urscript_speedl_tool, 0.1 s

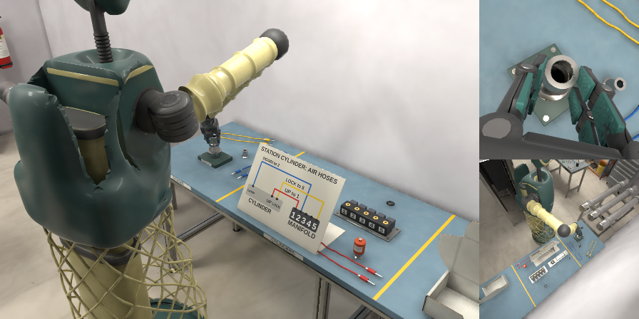R -161 960 1870, 7 81 58, 100 -4 -7, 39. Base. Camera 1099, -2 50 86, 100 3 0

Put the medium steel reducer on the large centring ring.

speedl(in_tool([-0.001, -0.003, 0.005, 0.00, 0.00, 0.00]), a=5)
rq_move(128)
set_base([0.000, 0.000, 0.00])
